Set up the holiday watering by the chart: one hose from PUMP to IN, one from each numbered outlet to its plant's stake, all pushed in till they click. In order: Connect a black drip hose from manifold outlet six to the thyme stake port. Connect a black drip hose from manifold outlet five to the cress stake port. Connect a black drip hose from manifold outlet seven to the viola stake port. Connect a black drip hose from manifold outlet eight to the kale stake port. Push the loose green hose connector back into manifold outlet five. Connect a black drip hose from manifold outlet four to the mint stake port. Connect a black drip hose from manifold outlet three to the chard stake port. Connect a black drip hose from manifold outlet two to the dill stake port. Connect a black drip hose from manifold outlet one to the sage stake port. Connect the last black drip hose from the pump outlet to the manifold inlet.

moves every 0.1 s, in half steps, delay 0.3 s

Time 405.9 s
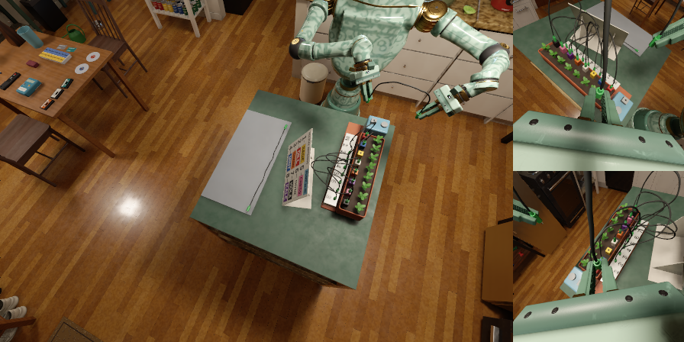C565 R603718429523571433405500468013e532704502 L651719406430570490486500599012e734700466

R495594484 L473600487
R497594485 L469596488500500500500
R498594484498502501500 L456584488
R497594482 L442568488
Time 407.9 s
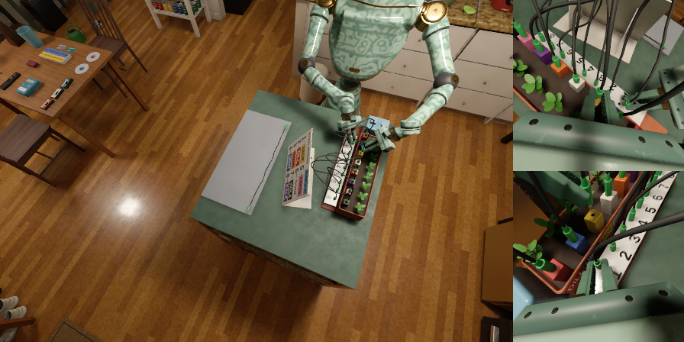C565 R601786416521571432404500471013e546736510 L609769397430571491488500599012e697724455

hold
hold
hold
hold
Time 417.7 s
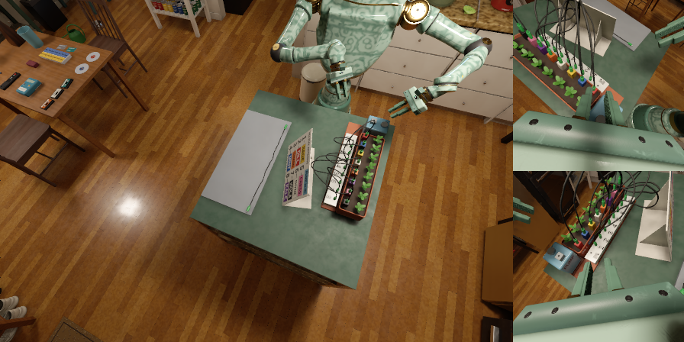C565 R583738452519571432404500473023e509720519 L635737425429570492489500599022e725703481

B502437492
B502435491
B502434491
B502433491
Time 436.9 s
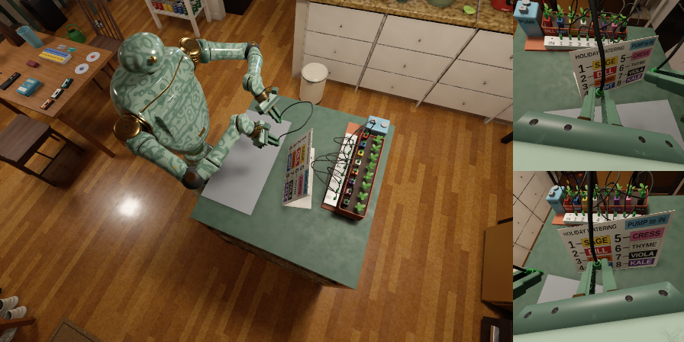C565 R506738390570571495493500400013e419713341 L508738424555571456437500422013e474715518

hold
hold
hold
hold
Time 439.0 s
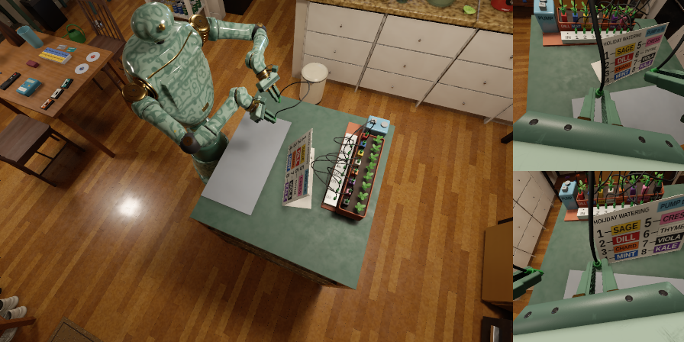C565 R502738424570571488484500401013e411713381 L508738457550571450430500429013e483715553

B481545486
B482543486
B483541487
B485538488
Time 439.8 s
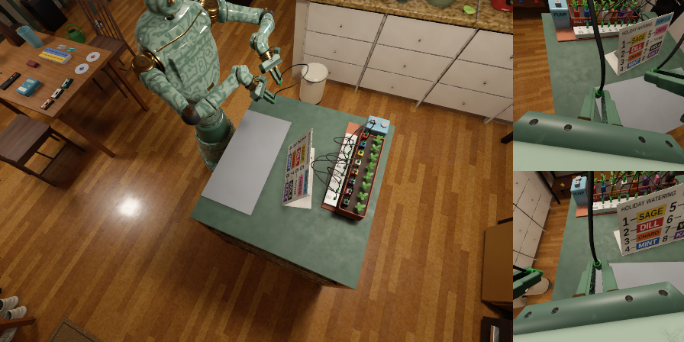C565 R502738453568571482475500403013e408713418 L511738486546571446424500435013e494715584

B492519494
B494514496
B496508497
B498504498
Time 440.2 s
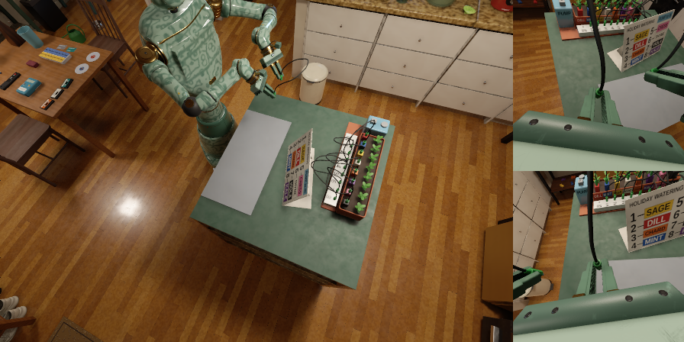C565 R503738461568571481473500404013e407713430 L512738494544571445422500437013e498715593

B499504495
B498507488
B495513479
B493519470
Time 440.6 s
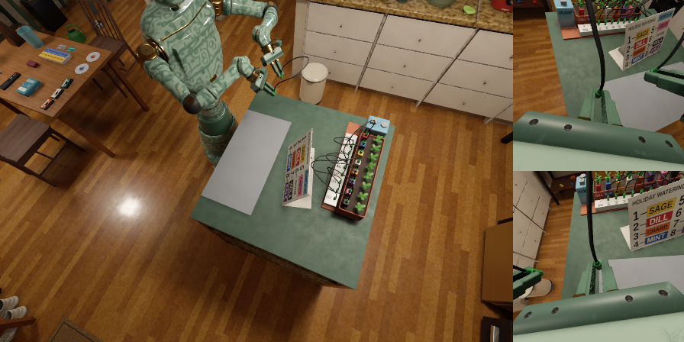C565 R503738464568571480472500404013e407713435 L512738496544571445422500438013e499715596

B491525461
B490530453
B489535445
B488539439
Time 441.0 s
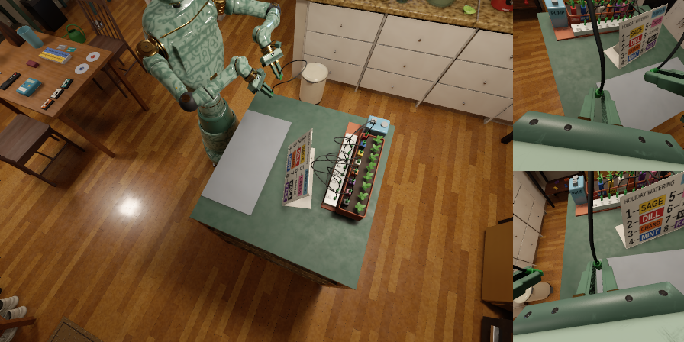C565 R499738462566571475465500406013e402713439 L510738494540571442418500443013e503715595

B486542434
B485545431
B485547428
L501500502 B486547426
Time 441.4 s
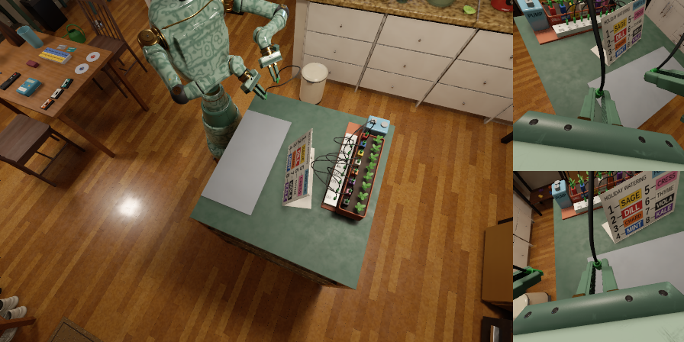C565 R489738459561571465450500413013e391713451 L506738488530571436409500458013e515715589

B486547426
B485546428
B486545431
B487542435
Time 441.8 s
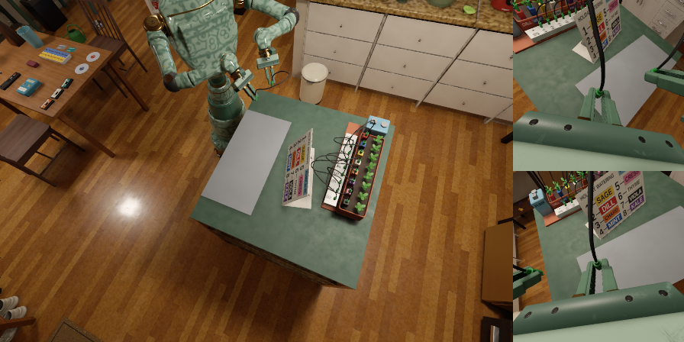C565 R476738458552571453433500426013e378713470 L498738483516571431403500478013e529715580

B487539440
B488535446
B490530453
B492524461
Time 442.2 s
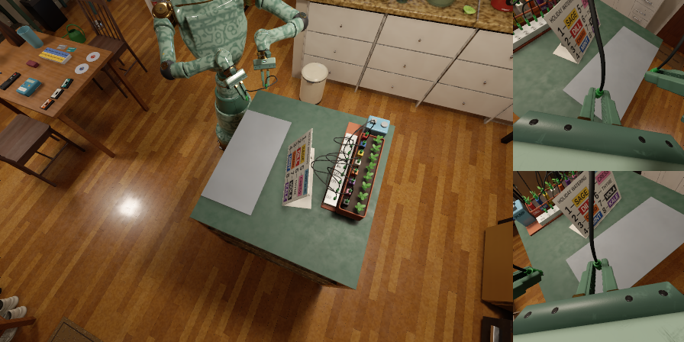C565 R463738459542571443420500440013e370713491 L491738479502571429400500497013e540715568

B493519470
B495514479
B497507488
B499503495
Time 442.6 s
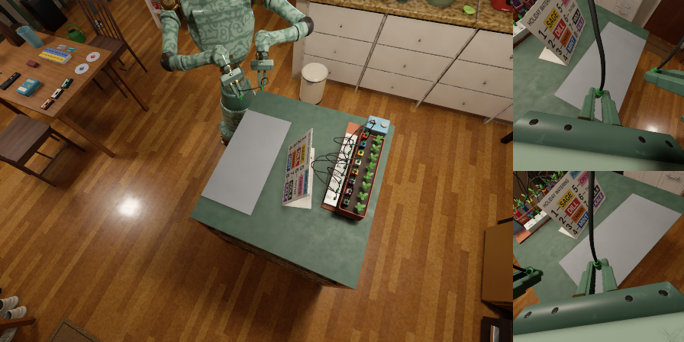C565 R456738461534571438413500451013e367713507 L485738478492571430401500511013e546715558

B499505494
B497510488
B495515481
B494520474
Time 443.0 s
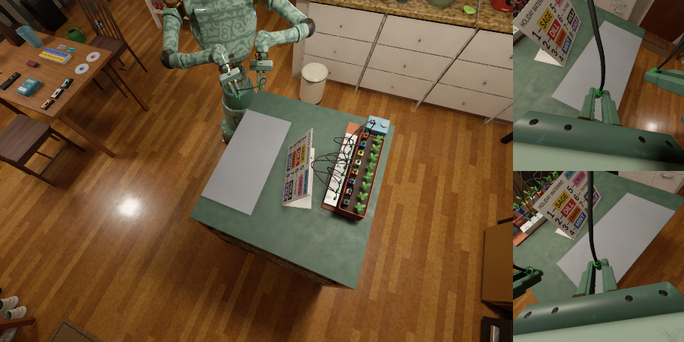C565 R453738462532571437411500454013e367713511 L484738477490571430401500514013e548715555

B494525467
B493529460
B491534455
B490538450
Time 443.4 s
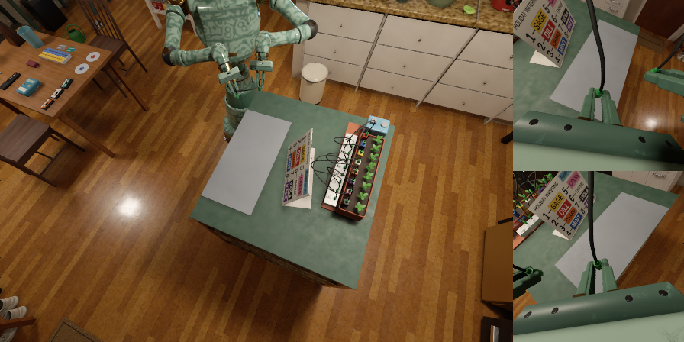C565 R451738464528571435408500460013e368713517 L483738477486571431402500520013e551715552

B489541446
B489544442
B488547439
B488549436
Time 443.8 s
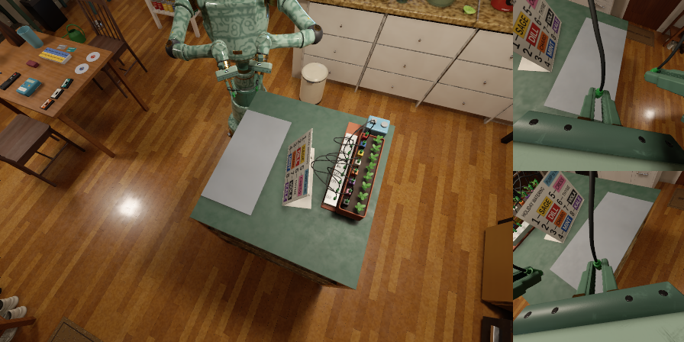C565 R446738467519571432404500473013e370713531 L479738476476571434406500533013e556715542

B488550435
B488551434
B488551434
B488550435
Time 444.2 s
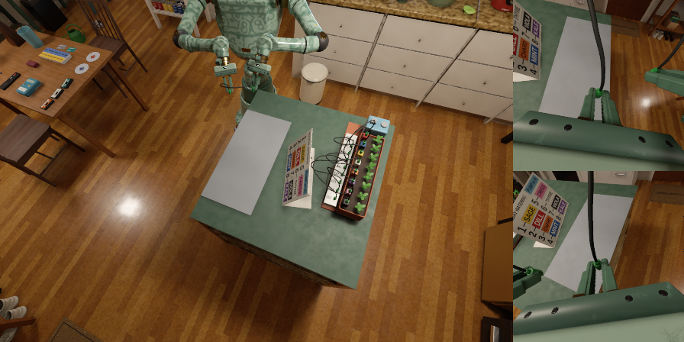C565 R441738472508571430401500488013e377713550 L475738476466571438412500548013e562715527

B488548436
B488547438
B489545442
B489542446
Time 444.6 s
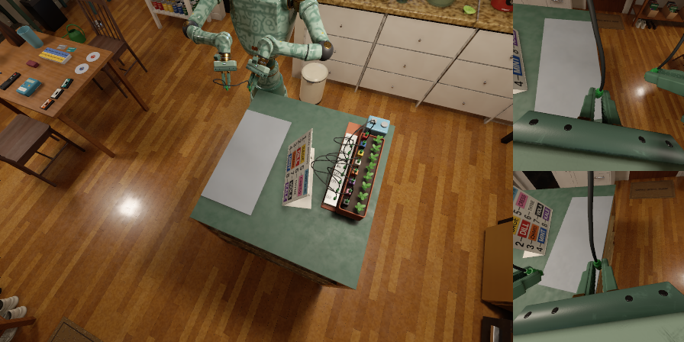C565 R436738481493571430401500510013e388713568 L470738477454571447425500566013e565715510

B490538450
B491535454
B492531460
B493526466
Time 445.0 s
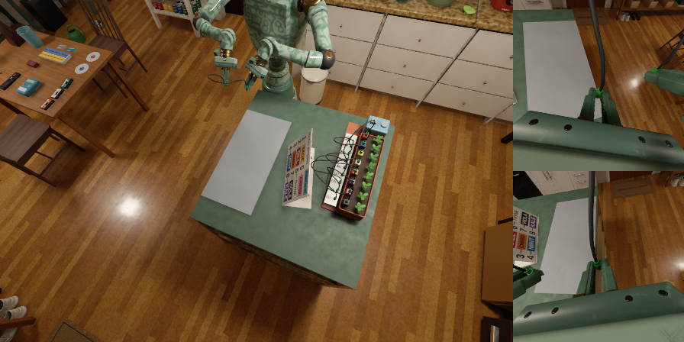C565 R433738488481571432404500527013e401713582 L466738479445571455437500577013e565715495

B494521472
B496516479
B497510486
B498505493
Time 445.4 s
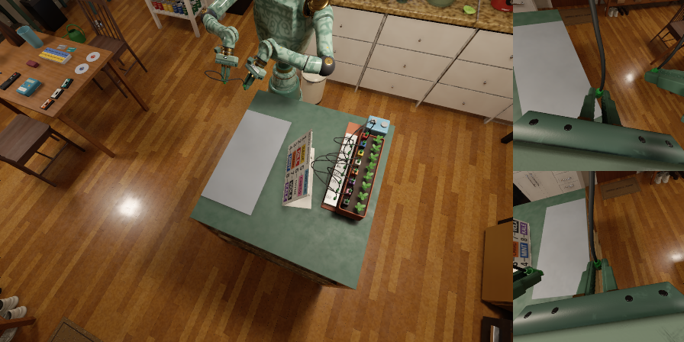C565 R432738493473571435407500537013e411713591 L463738480441571462446500584013e564715484

B500505504
B501511519
B501521536
B501530551
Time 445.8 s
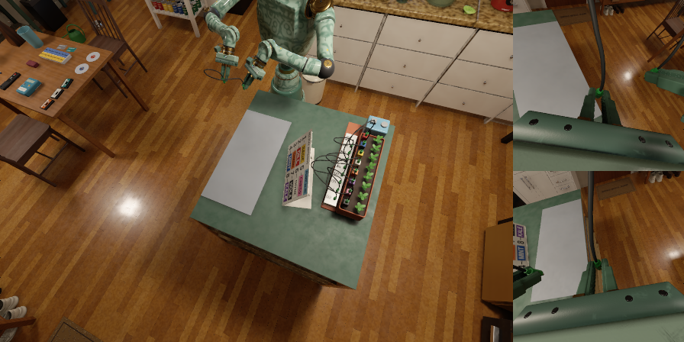C565 R431738495471571436409500541013e415713594 L462738481439571464449500586013e563715480

B501536562
B501540568
B501542570
B501540566
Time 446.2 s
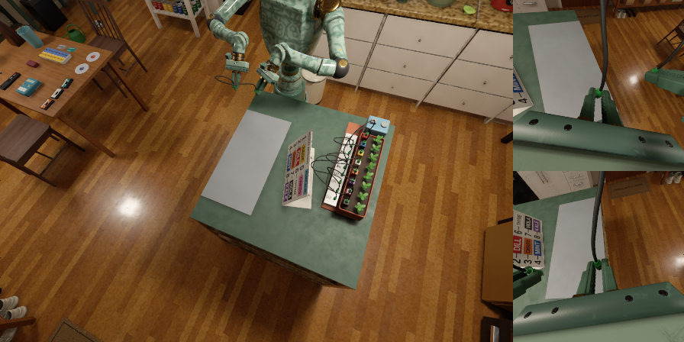C565 R451738477479571433404500530013e423713577 L484738467444571457439500579013e580715478

B501535558
B501528547
B501519531
B501508514
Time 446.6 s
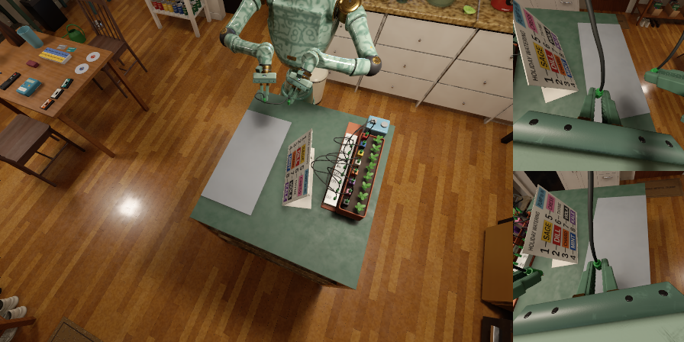C565 R490738453492571430401500511013e442713546 L524738449453571447425500566013e616715480

hold
hold
hold
hold
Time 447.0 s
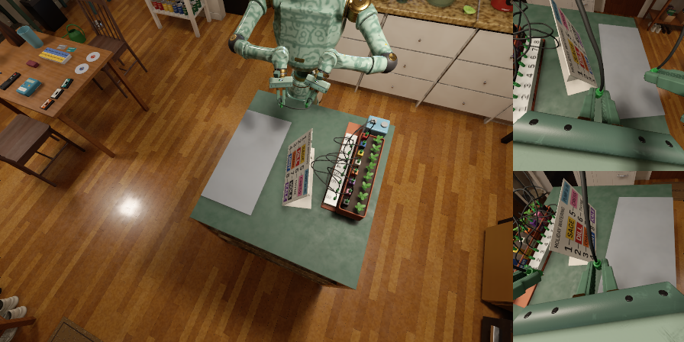C565 R507738446497571429400499503013e454713532 L541738445457571444420499560013e634715483

B500500501
B500505507
B499513521
B498523537
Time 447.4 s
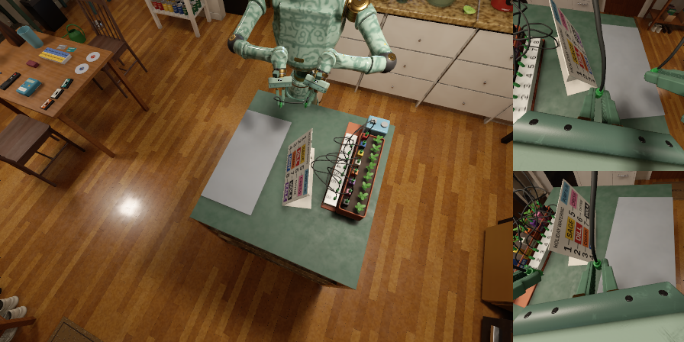C565 R506738446498571429400500503013e454713532 L540738445458571444420500560013e634715483

B497532552
B496539562
B495543569
B495544571
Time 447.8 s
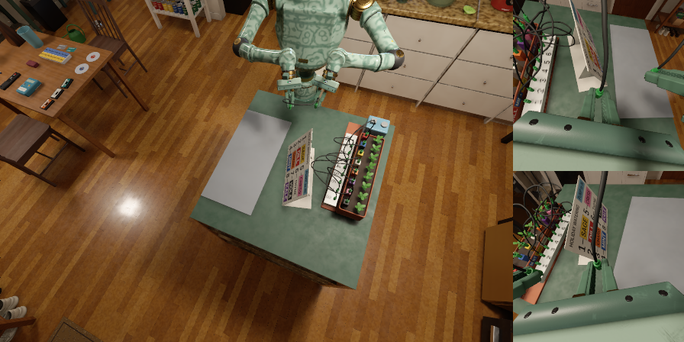C565 R523738441504571429400500495013e462713525 L557738443463571440415500553013e644715486

B495543569
B495539562
B497533551
R494498502 B498524538
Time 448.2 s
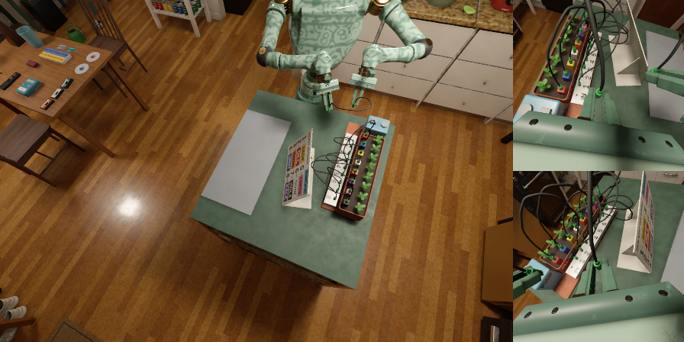C565 R570738434517571432403500475013e492713504 L603738442475571434407500536013e678715502

B499513521
hold
hold
hold
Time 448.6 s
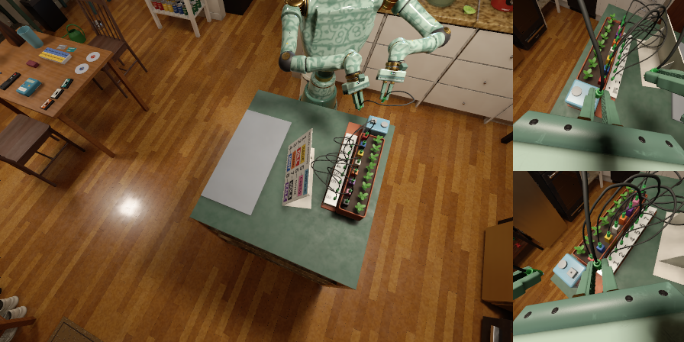C565 R603738435526571435407499462013e519713493 L635738448484571431403499523013e703715519

hold
hold
hold
hold
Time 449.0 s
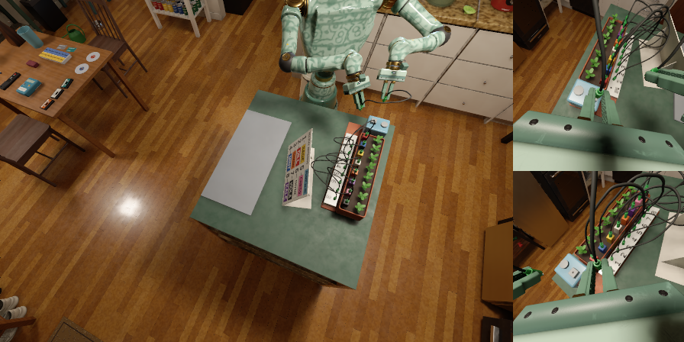C565 R603738435527571435408500462013e520713492 L634738448484571431402500522013e705715520

hold
hold
hold
hold
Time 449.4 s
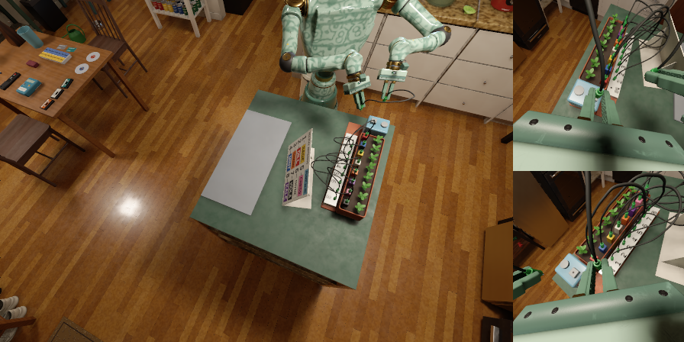C565 R603738435527571435408500462013e521713492 L634738448484571431402500522013e705715520

hold
hold
hold
hold
hold
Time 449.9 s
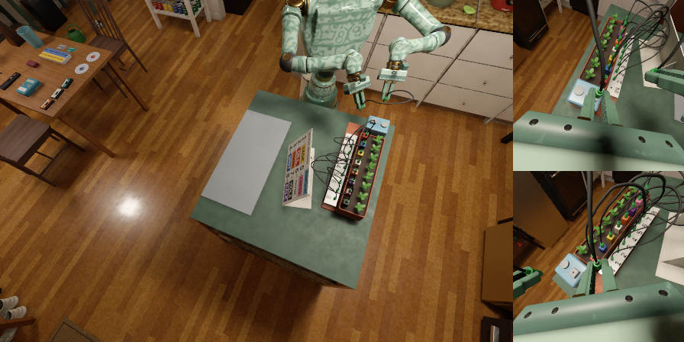C565 R603738435527571435408500462013e520713492 L634738448484571431402500522013e705715520

hold
R502512499 L502492513
R502530496 L505488526
R504554492 L504486536
R503572488 L503494535
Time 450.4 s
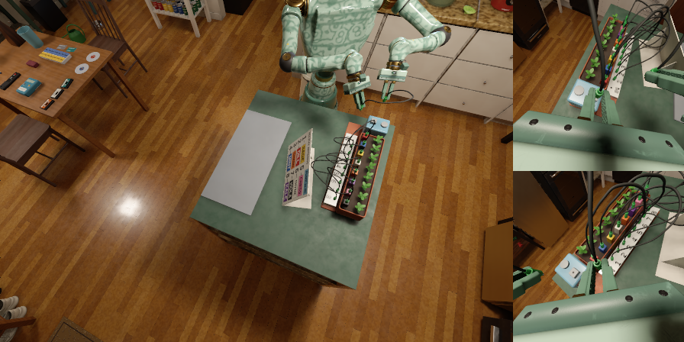C565 R603738435527571435408500462013e520713492 L634738448484571431402500522013e705715520

R504584485 L499516516
R505590484499500498500 L497540492
R507592482e517536513 L493556473
R508590484e519530513 L491566464
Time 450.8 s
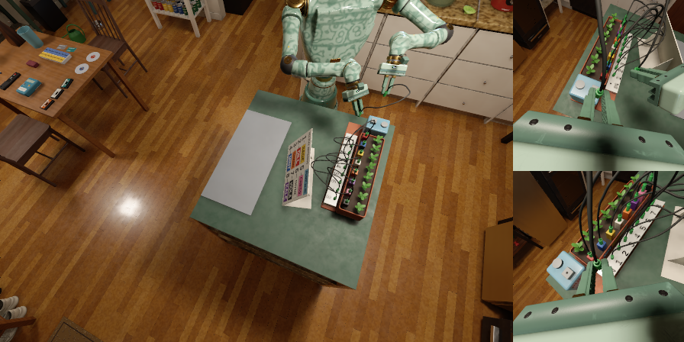C565 R603751432526571435407499462013e522718494 L635736455484571431402500522013e707714523

R507586485e524530512 L489568461
R507578485e527528513 L490564463
R505568486e525522511 L492556469
R507554490e524516509 L494544475
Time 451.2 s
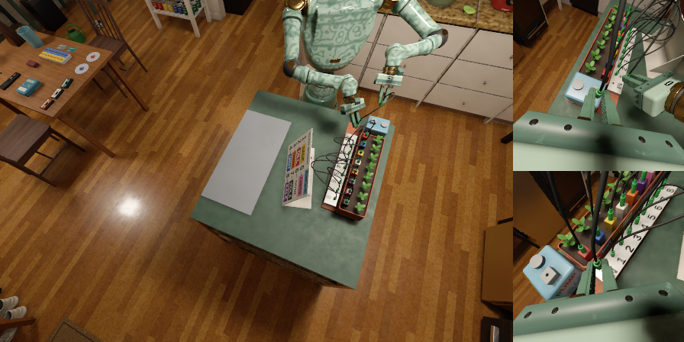C565 R605770428526571435407500462013e525726496 L634749449484571432402500522013e705720523

R505534494 L495528484
R500518497 L497516492
R500508500 L498506497
R501504502 L499504498
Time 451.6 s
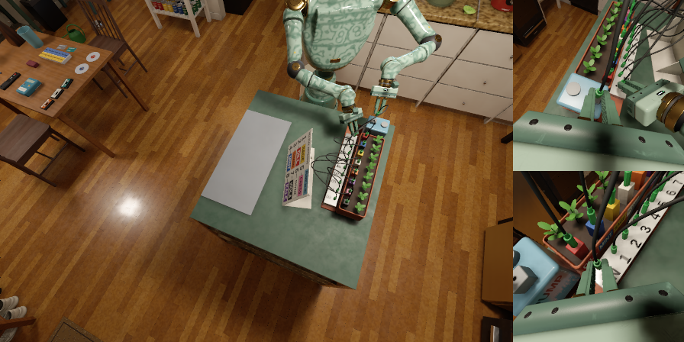C565 R606784426526571434407500462013e531731499 L632760442484571431402500522013e700725522

R500502500
hold
hold
hold
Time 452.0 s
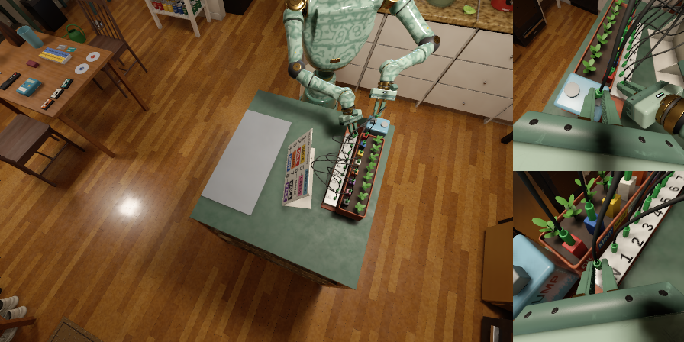C565 R606786425527571434407500462013e532732499 L632761441484571431402500522013e699726522

hold
hold
R501498502
hold
hold
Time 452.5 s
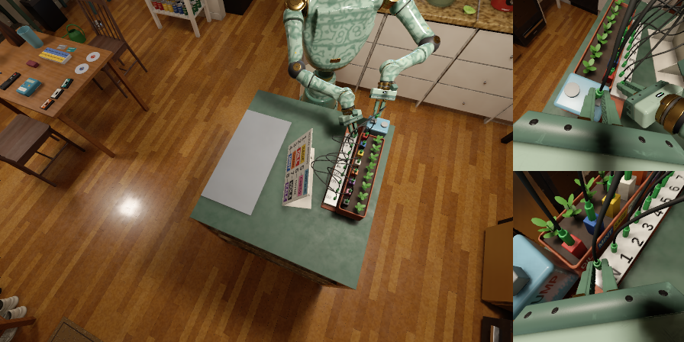C565 R606786425526571434407500462013e532732499 L632761441484571431402500522013e699726522

hold
L498502501
L498506501
L498508501
L500508500
L501510502
L501512502
L501512502
